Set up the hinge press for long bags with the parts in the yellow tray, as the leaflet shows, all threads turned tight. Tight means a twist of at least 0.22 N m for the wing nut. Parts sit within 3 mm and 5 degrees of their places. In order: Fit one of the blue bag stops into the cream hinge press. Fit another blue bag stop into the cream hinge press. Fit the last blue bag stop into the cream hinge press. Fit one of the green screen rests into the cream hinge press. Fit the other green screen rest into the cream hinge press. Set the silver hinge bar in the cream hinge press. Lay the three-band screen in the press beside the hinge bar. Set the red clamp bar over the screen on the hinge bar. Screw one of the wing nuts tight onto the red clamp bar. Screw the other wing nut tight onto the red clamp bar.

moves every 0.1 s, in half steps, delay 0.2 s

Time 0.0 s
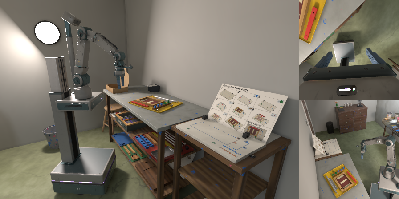C516 R442572571500600500492500400110e372471604

hold
B500500497
B500500491
B500500481
B500500470
R500500498 B500500460
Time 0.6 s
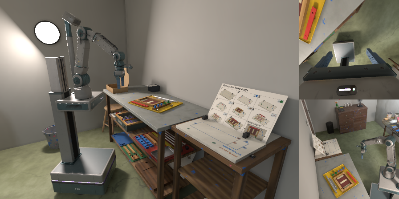C516 R441572569500600500491500400110e371471604

B500500452
R498500498 B500500445
B500500439
B500500432
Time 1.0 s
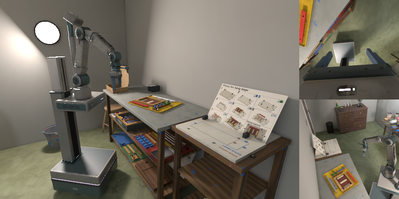C516 R435572557500600500479500402110e370471600

B500500426
B500500421
R500500498 B500500418
B500500416
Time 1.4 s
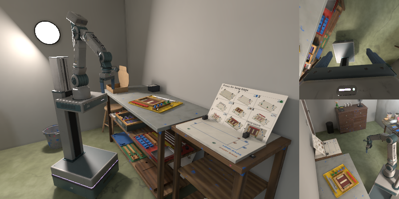C516 R422572538500600500460500408110e367471593

B500500414
B500500414
B500500415
B500500418
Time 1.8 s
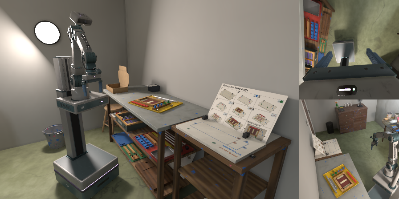C516 R401572518500600500439500421110e361471586

B500500421
B500500425
B500500430
B500500437
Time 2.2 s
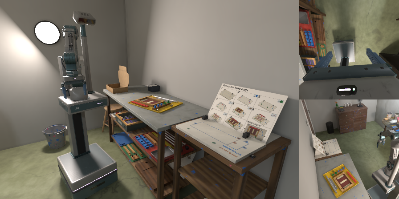C516 R377572505500600500422500437110e354471580

B500500444
R502500501 B500500453
B500500461
B500500470
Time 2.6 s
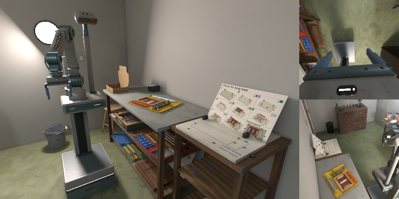C516 R357572500500600500412500452110e347471577

B500500479
B500500489
R503500499 B502500497
B509500499
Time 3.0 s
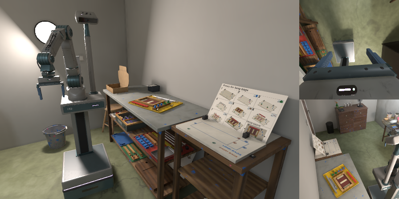C516 R348572498500600500409500459110e344471576

B520500498
B531500496
B541500494
B549500492
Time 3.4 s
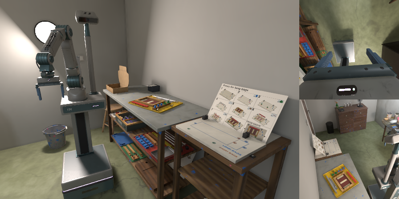C516 R350572493500600500408500460110e345471572

B557499490
R501500498 B563499489
B567499490
B569499492
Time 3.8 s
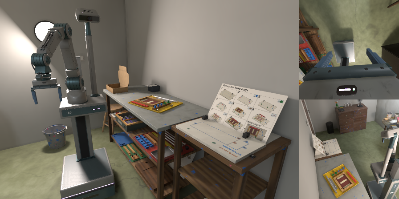C516 R355572473500600500407500462110e352471554

B570499490
B570499490
B567499491
B563500492
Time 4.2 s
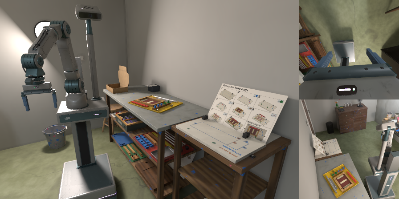C516 R363572446500600500406500465110e361471527

B557500492
B550500492
B542500492
B532500495
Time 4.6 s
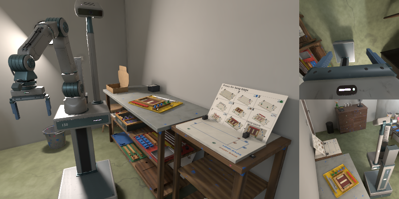C516 R369572421500600500406500467110e370471502

B522500496
B511500498
hold
hold
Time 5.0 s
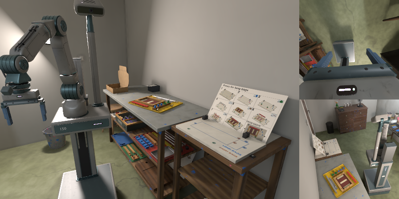C516 R371572410500600500405500468110e374471488

hold
hold
hold
hold
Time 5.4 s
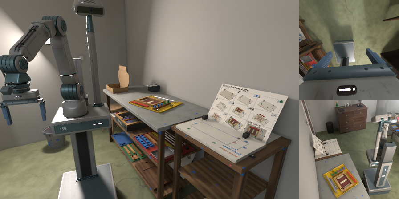C516 R371572410500600500405500468110e374471488

hold
B501500503
B503500509
B505500516
B507500523
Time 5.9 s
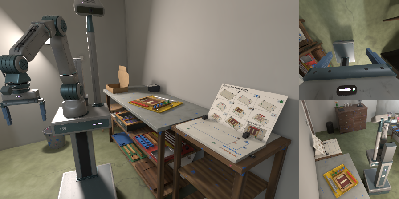C516 R371572410500600500405500468110e374471487

B509500529
B511500535
R503500499 B513500540
B515501545
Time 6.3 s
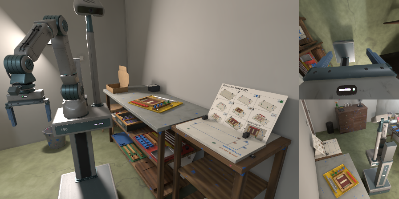C516 R379572408500600500407500463110e377471485

B517501551
B519501556
B520501560
B521501564
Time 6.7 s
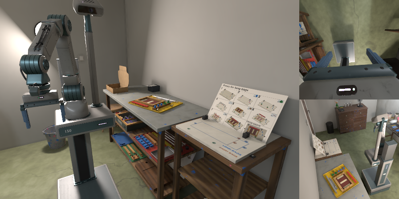C516 R397572404500600500413500451110e385471481

B522501569
B524502573
B525502578
R501500502 B527502580
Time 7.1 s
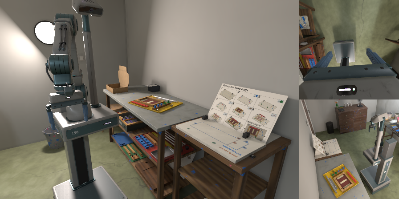C516 R422572403500600500423500436110e396471477

R501500502 B527502582
B528502584
B528503587
B529503588
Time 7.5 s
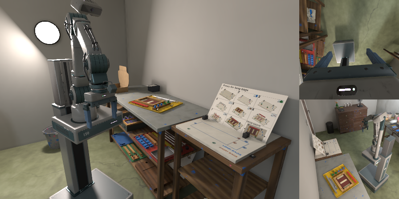C516 R453572409500600500440500420110e411471475

B529503589
B529503587
B529503587
B529503587
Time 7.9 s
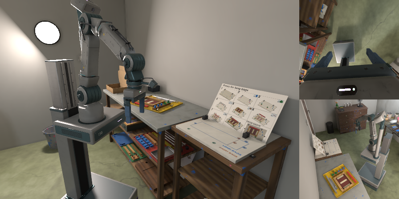C516 R486572424500600500462500407110e428471476

B529503586
B529503585
B528503583
B527503581
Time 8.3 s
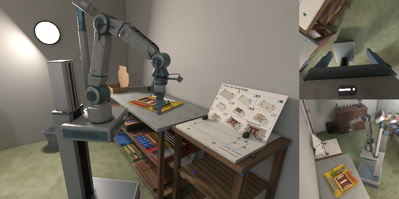C516 R513572446500600500487500401110e444471482

B526503579
B526502576
B524502572
B523502569
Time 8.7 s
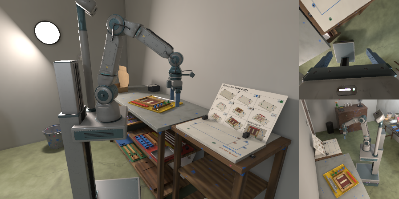C516 R533572473500600500512500401110e458471492

B522502567
B520502562
B518502556
B517502552
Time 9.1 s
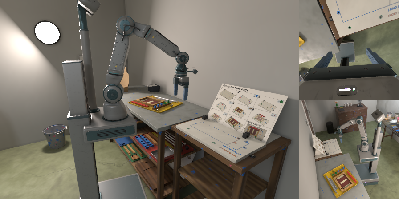C516 R545572499500600500532500405110e467471502

B516502547
R501500498 B514502541
B511501535
B509501530
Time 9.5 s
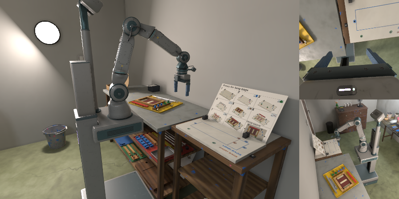C516 R550572521500600500547500411110e473471511

B508501526
B506501521
B504501513
R500500497 B501501507
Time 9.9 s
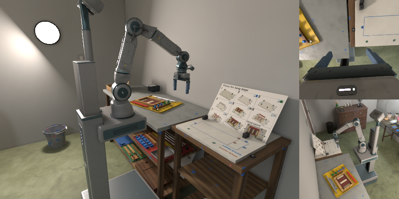C516 R551572532500600500554500416110e475471516

hold
hold
hold
hold
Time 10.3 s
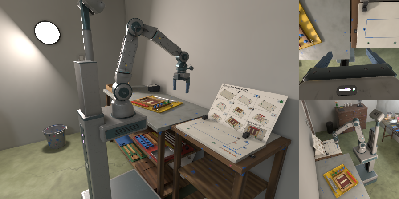C516 R551572535500600500556500417110e476471517

hold
hold
B500500500
R499502501
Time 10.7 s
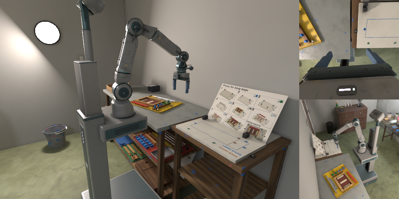C516 R551572536500600500556500417110e476471517

R494508503497498503500
R489518509493496507500
R482530516489494512500
R474542519483492515500e536512515
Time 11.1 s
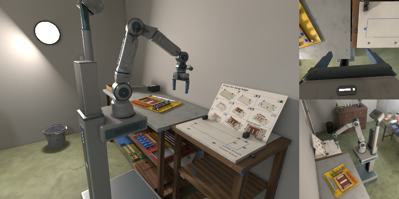C516 R550573536499600499557500418110e476471518

R467552521481490518500e544516514
R460558522477488519500e553520520
R453564527474486519500e559526525
R448566528472482521500e566532526
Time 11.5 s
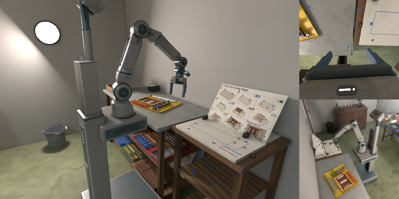C516 R544582540488598486562497422110e483473521

R448566528471480519500e572540526
R447564530471476516500e574546523
R446560534472474512500e576550522
R449556540478472506500e577556520
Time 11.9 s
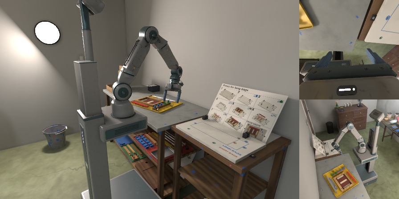C516 R534596546478591464573491432110e496480526

R452552545483472503500e575560516
R456548552490472499500e574566512
R459540561498472493500e571570506
R462532569507474490500e567572502
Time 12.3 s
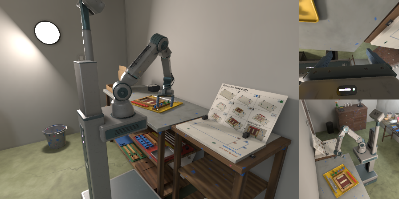C516 R523608555483583447585485450110e512491530

R464524576514478488500e564574500
R467514582522484488500e559576495
R470504584528490491500e553574487
R474494583534494496500e549574480
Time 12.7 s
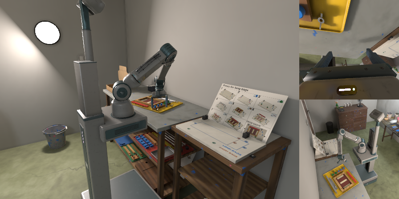C516 R515614570499586450592481465110e526506532

R477486580535496500500e545572476
R484478573535500503500e539568473
R489474564533502503500e532562472
R496470554531504502500e525554474
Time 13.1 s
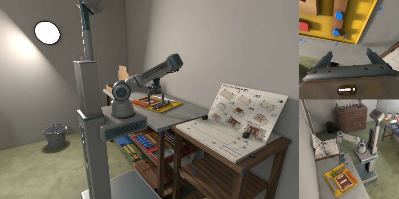C516 R510612587503596471593487465110e537522528

R500468547528506502500e522548474
R502470535523506502500e516540480
R505478527517506502500e511530486
R503484517513504501500e507520490
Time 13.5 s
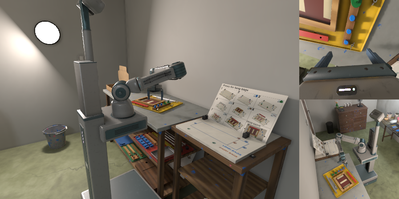C516 R509606598501600493591496459110e542533523

R502490510e505510491
hold
hold
hold
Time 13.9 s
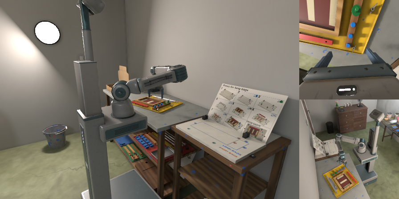C516 R510603601500600500590500457110e544538520

R496522499500500500460
R493546499500502500460
R494556497500500500460e506532508
R496554499500500500462e509534503
R496556499e507532504
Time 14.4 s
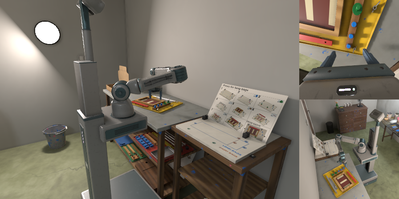C516 R509607601500600500590500456072e545540521

R497554500e504526507
R499548501e506528503
R500538500
R501524499
